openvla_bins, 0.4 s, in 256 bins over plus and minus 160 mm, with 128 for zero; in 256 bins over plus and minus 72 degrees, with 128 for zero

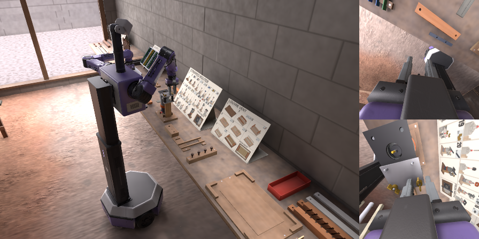R -59 -214 2042, 1 85 52, 91 -22 34, 32. L -443 -386 2307, 1 85 53, 71 37 -60, 34. Base. Camera 1131, -1 -85 -52

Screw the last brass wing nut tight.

128 129 128 128 85 101 116 128 128 128 128 128 128 92 128 128 128
